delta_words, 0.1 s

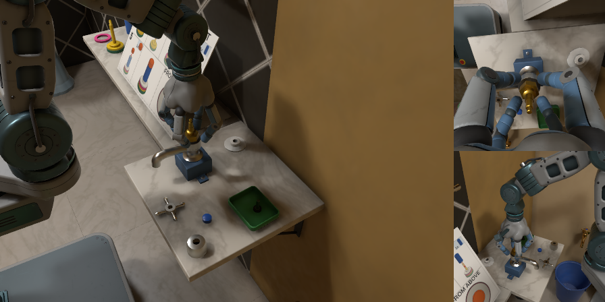R -76 586 670, 0 100 0, 95 0 -32, 46, tips 0 -32 157, 32 0 157, 0 33 158, -32 0 157. Camera 705, 1 69 72, 100 -1 0

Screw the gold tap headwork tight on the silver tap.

R right 0 ccw 28 close 1t500499499i500500499m500500499r500500500
